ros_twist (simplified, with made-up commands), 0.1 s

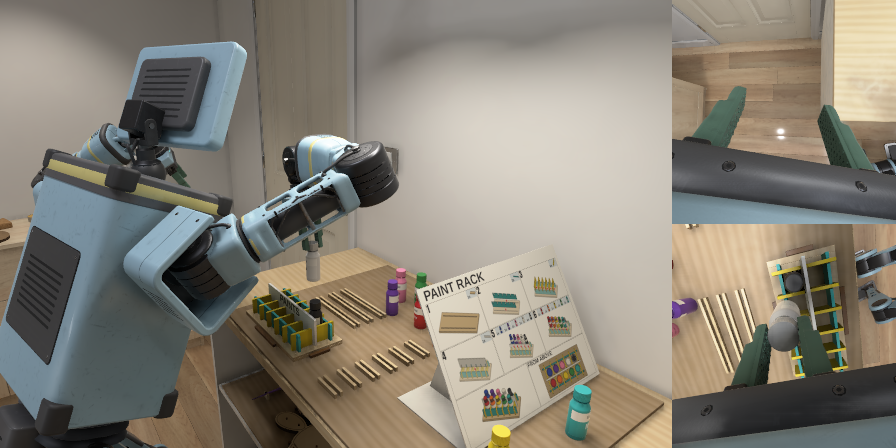R 410 -175 256, -6 -20 -98, -96 26 0, 27. L 414 396 339, 57 0 -82, -41 -86 -29, 70. Base. Camera -354 -933 651, 71 63 -30, 66 -75 -1

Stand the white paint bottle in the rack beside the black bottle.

right_twist: {linear: {x: -0.029, y: 0.034, z: -0.119}, angular: {x: 0.00, y: 0.00, z: 0.00}}
right_gripper: {position: 0.000}
left_twist: {linear: {x: 0.000, y: 0.000, z: 0.000}, angular: {x: 0.00, y: 0.00, z: 0.00}}
left_gripper: {position: 0.070}
cmd_vel: {linear: {x: 0.000, y: 0.000}, angular: {z: 0.00}}
